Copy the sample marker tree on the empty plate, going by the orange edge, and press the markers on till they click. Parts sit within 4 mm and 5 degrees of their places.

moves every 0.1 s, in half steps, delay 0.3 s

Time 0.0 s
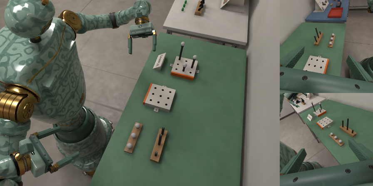C555 R439655310562549561569503428110e376694278 L502656419500549413407531518110e459673506

hold
B499498500
B495492500
B489484500
B484477500
B481471500
B478466501
R500500500 B476463501
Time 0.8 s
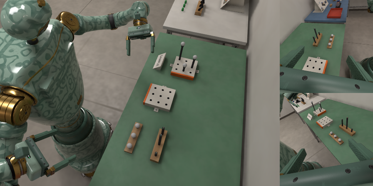C555 R434655305562549561569503428110e371694273 L497657414499549413407531518110e454673501

B474461501
L497498500 B474461500
B476464500
B479468500
B483474501
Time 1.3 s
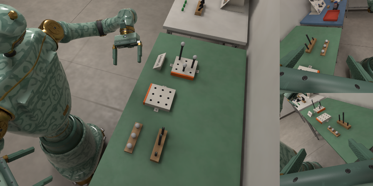C555 R418655288562549561569503428110e356694256 L481656397500549413407531518110e438673484

B487481500
B492488500
hold
hold
hold
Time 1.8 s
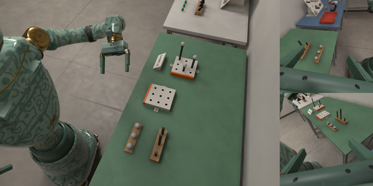C555 R408655277562548562569503428110e346695246 L471656387500549413407531518110e428673474

hold
hold
hold
hold
L506508487500494503496
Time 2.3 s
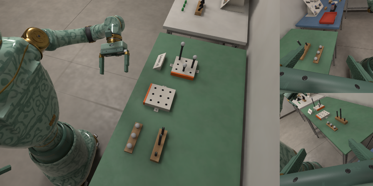C555 R408655277562549561569503428110e345695245 L471656387500549413407531518110e428673474

L514520472502486504488
L525534455502476507500
L534542442502470510492
L538550432502466513500
L539552430503464514491
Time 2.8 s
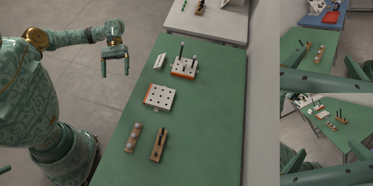C555 R408655277562549561569503428110e345694245 L474661381507550413405528509098e429676471

L539552430505462513500
L541552432503462511491
L539552430503462511500e518532433
L538552432503462511492e516532426
L538552432503462511500
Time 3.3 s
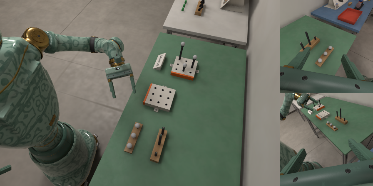C555 R408655277562549561569503428110e346694245 L485674364527554420404517479072e435683458

L539554433503462514491
L538554432503462514500e522502431
L538554432505462513491e531482439
L536554430503464511500e541458446
L535554432503464511493e553430448
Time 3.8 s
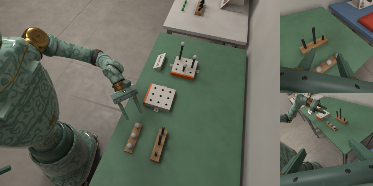C555 R408655277562549561569503428110e345694245 L496689346544561434414507449055e440688439

L533552438505464513500e553418442
L530548446503468511497e538430435
L524536459503476508500e520456440
L516522474502484504500e508476456
L508510488500490503500
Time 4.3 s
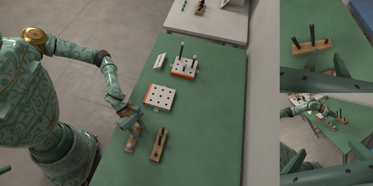C555 R408655277562549561569503428110e346694245 L506703329556568452434501425036e452673423

hold
hold
hold
L504504496500496500500e505490488
L511510488500488500500e506478476
L516516482501482499500e507472460
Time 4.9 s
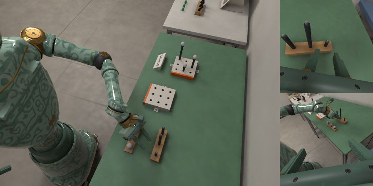C555 R408655277562549561569503428110e345694245 L508705326558569457441500420036e453670417

L519518479503480500500e502472450
L518514484500482500500e499480456
L512506490500488500500e499486469
L504504496500494500500
hold
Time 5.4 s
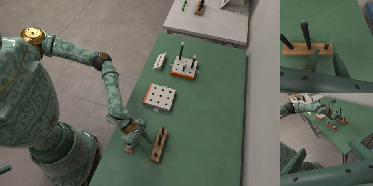C555 R408655277562549561569503428110e345694245 L512709322563569465452500413036e454664408

hold
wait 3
L497498500
hold
hold
hold
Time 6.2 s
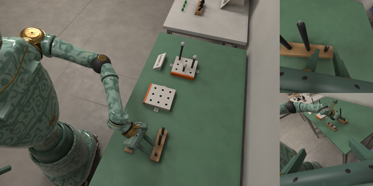C555 R408655277562549561569503428110e345694245 L513710321565569468455500411036e453663406

L508506497e500494492
L517516491500500500492e499490480
L524524489e496492472
L526530489500498500496e490498466
L522524488e489500468
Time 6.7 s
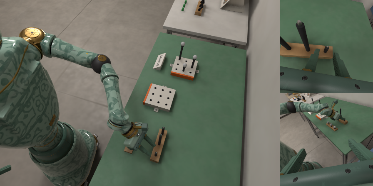C555 R408655277562549561569503428110e346695245 L515711320565569468455500411028e453662404

L514518491e492500476
L510510495e497498486
Le498494493
L501500499
hold
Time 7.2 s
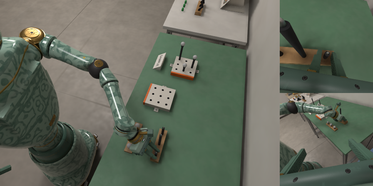C555 R408655277562549561569503428110e346695245 L520717318565569468456500410024e451662397

hold
L499500501500500500476
hold
hold
L500498500
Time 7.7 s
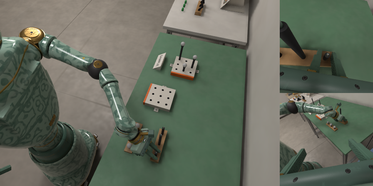C555 R408655277562549561569503428110e345694245 L521717317565569468456500410011e451662396

L500496500
L500482500e506482503
L499466501e510464507
L493452505e515456513
L483444509
L460448529500496500500
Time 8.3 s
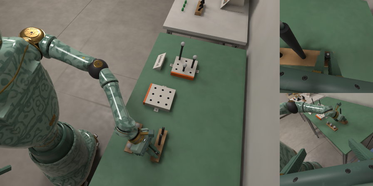C555 R408655277562549561569503428110e346694245 L521715317565569468456500410011e452658397

L444456549500492500500e521444563
L453470576501492501500e519442574
L475482596501492501500e514454583
L495490606501492501500
L506494609500492503500
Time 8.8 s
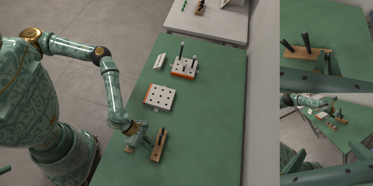C555 R408655277562549562569503428110e346695245 L512702324567568470459500409011e457645410

L513496607501492501500
L516496607500492500500
L518496605500492500500e485490584
L518496605500494500500
L518498605501492501500
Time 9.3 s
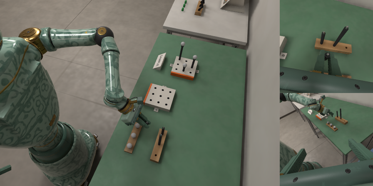C555 R408655277562549562569503428110e346695245 L511700352568569475465500406011e457641434

L518498605501492501500
L518496605500494500500e467494578
L518496605500494500500e462494577
L516500604500494500500e461498570
L516506598501492499500e463504558
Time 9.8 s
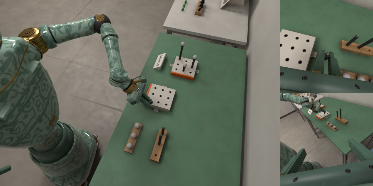C555 R408655277562549562569503428110e345695245 L515699379569569479472500404011e450639456

L512524576501492499500
L506542546500492500500
L502546521500492500500
L500536506
L499520499
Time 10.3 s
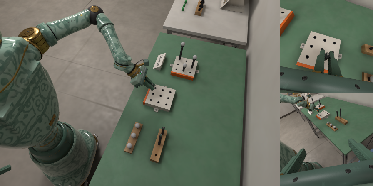C555 R408655277562549561569503428110e345694246 L518703403571569484477500403011e442642468

hold
hold
hold
L501500501
L503504500
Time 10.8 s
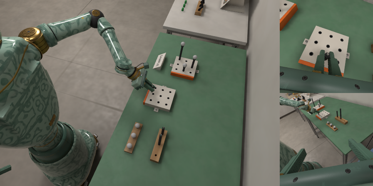C555 R408655277562549561569503428110e345694246 L518709405571569486480500402011e442645468

L504508498
L506510497
L506510497
L506508497
L503508500
L500510500
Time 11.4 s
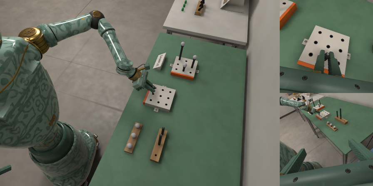C555 R408655277562549561569503428110e345694246 L520711404571569486480500402011e443646467

L499512499
L499512499
L499510501
L499510501
L500510500e504500496
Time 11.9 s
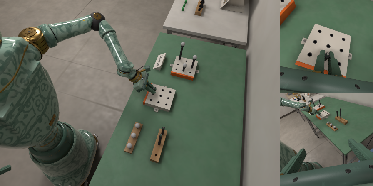C555 R408655277562549561569503428110e345694246 L520714404571569486480500402011e443648466

L500512500
L500510500
hold
L497502500
hold
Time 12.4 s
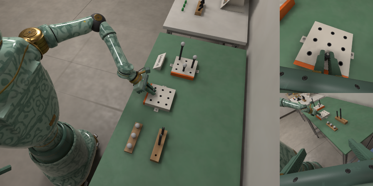C555 R408655277562549561569503428110e346695245 L520717404571569486480500402011e444649465

hold
L500502500499500501511
hold
hold
hold
L490490502500500500503
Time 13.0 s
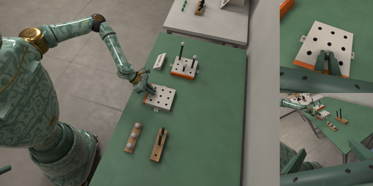C555 R408655277562549561569503428110e346695245 L520717404571569485480500402022e444649465

L476476505
L457462512500502500504e483464528
L436456514501508501500e472452540
L426464498501516501504e469470540
L432484462503526503500
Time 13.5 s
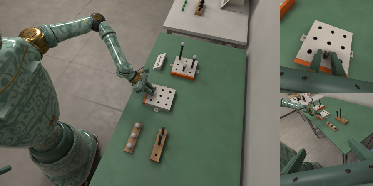C555 R408655277562549561569503428110e346695245 L517715405571569485480500402029e442646468

L446502426502530504500
L454506402502528504500e525522469
L457506390500526503504e533534455
L458508389500526503500e538526443
L462508393500526503500e538512437
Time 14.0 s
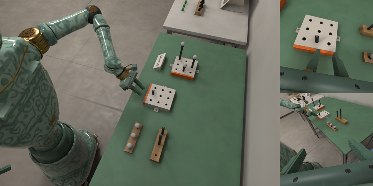C555 R408655277562549561569503428110e346695245 L501710395566571473462500408033e441644470

L464506397500526503500e535506435
L468504414500524503503e527504444
L476502437500518500500e519504458
L487500464500510500500
hold
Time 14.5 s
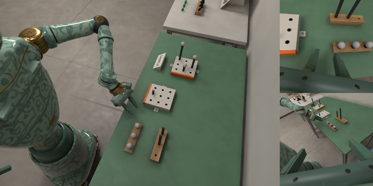C555 R408655277562549561569503428110e346694245 L492712367556573460442500419040e450648454

L499498499
hold
hold
L512508492
L525518482499500501496
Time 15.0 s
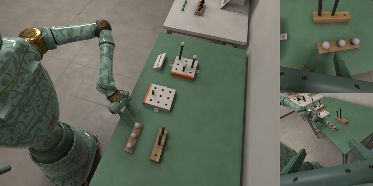C555 R408655277562549561569503428110e346695245 L489712360553573457437500423040e452648451

L533528476
L531534474
L525532479500500500497
L518524484
L511514491
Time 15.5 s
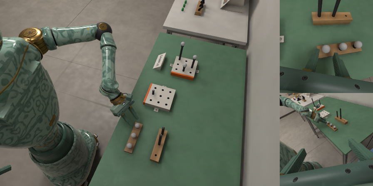C555 R408655277562549561569503428110e346695245 L495717357553573456437499423036e453652445

L506506497
hold
L500500500
L500500500499500499467
hold
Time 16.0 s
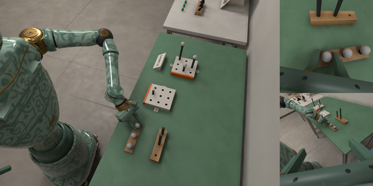C555 R408655277562549561569503428110e346695245 L499721354553573456437499423033e454655442

hold
hold
L499496501
L499482501
L500466506e503470503
L507456525501492501500
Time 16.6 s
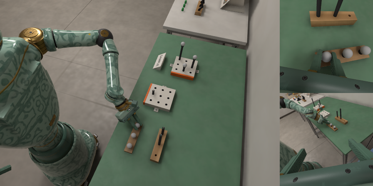C555 R408655277562549561569503428110e346695245 L499721354553572456437499423022e454655442

L515454549503484500500
L522464574501476499500
L528474594500470500500
L530482601500468500500e477484558
L532484602500468500500e476480554
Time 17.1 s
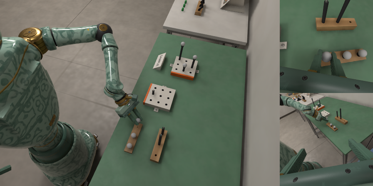C555 R408655277562549562569503428110e345695245 L500712361556573461443500418022e452648449

L530484603501466501500
L527484603501466501500
L526484596501468499500
L524484587501472499500
L519488566503480500500
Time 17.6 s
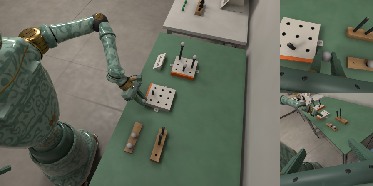C555 R408655277562549561569503428110e346695245 L508707387565573478469499405022e445644463

L513492542501486501500e492490512
L507496520500492500500e497492503
hold
hold
hold
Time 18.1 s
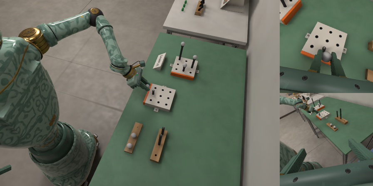C555 R408655277562549561569503428110e346695245 L512704405568573492488500401022e441642469

L515500498
L531502496
L536508493
L532512494
L520514496
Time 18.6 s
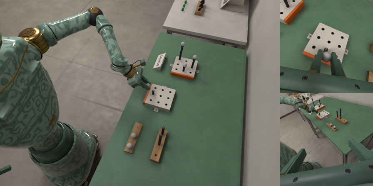C555 R408655277562549561569503428110e345694246 L514704405568573492489500401022e442643468

L508514500
L500514500
L499514499
hold
hold
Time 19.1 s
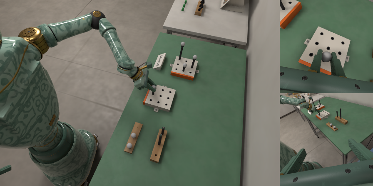C555 R408655277562549561569503428110e345694246 L520708404568573492489500401022e444645465

L499500501
hold
hold
L500508500499500501500
L500516500500500503500
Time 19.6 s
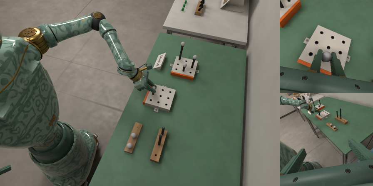C555 R408655277562549561569503428110e345694246 L520709404568573492488500401022e444646465

L500522500
L501526501502500504500
L500526503500500506500
L500526503
hold
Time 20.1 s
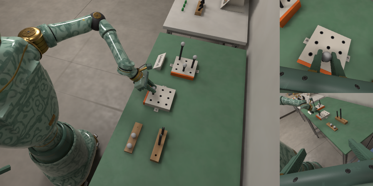C555 R408655277562549561569503428110e345694246 L520710404569572492488500401022e445646464

hold
L499516501500500503500
L497506503500500500500
L499502501
L499500501501500501512
hold
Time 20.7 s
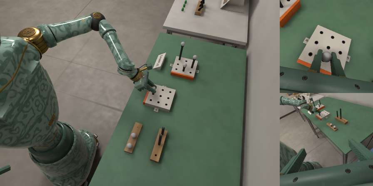C555 R408655277562549561569503428110e345695246 L520710404568572491488499401022e444646465

hold
hold
L497496500
L487486502e496486507
L473470505500500500506e489478517
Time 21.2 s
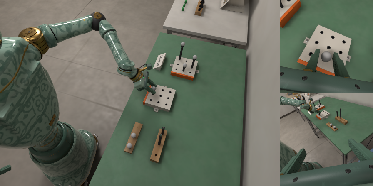C555 R408655277562549561569503428110e345694245 L520710404568573492488500401034e444646465

L462446506499502499500e480470531
L460434499499506499500e479468529
L477450463499514499500e499476501
L501474422500520497500
L517496399500518497500
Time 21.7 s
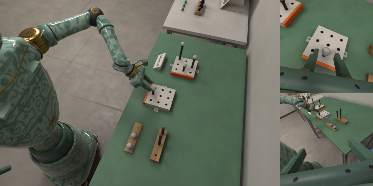C555 R408655277562549561569503428110e346695245 L513700405569572490486499401040e441641470

L519504393499514499497
L515508392499514499500
L515508392500516497500e536508419
L515510392498518496500e530508419
L516508393498518496500
